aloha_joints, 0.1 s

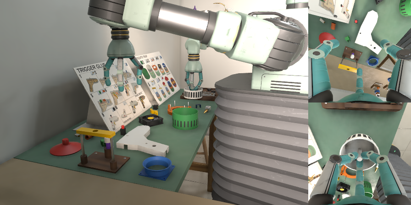R joints 91 55 -95 93 -122 103 21, 516 -355 95, 1 0 -100, -97 26 -1, 7, tips 0 -12 146, 11 6 146, -9 5 146. L joints 110 38 -101 96 -110 110 -92, 514 203 220, 0 0 -100, -40 -92 -1, 109, tips 0 63 147, 54 -31 147, -54 -31 147. Torso joints 278. Base. Camera -61 838 385, 55 -79 -27, -82 -57 -3
[1.914, 0.665, -1.757, 1.675, -1.926, 1.912, -1.614, 0.77, 0.000, 0.063, 0.147, 0.054, -0.031, 0.147, -0.054, -0.031, 0.147, 1.586, 0.967, -1.655, 1.627, -2.136, 1.800, 0.361, 0.05, 0.000, -0.012, 0.146, 0.011, 0.006, 0.146, -0.009, 0.005, 0.146, 0.278, 0.000, 0.000, 0.000]

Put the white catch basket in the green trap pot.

[1.914, 0.665, -1.757, 1.675, -1.926, 1.912, -1.614, 0.77, 0.000, 0.063, 0.146, 0.055, -0.031, 0.147, -0.055, -0.031, 0.147, 1.657, 0.927, -1.635, 1.747, -2.135, 1.899, 0.471, 0.07, 0.000, 0.006, 0.135, -0.013, -0.007, 0.128, 0.015, -0.008, 0.128, 0.278, 0.000, 0.000, 0.000]
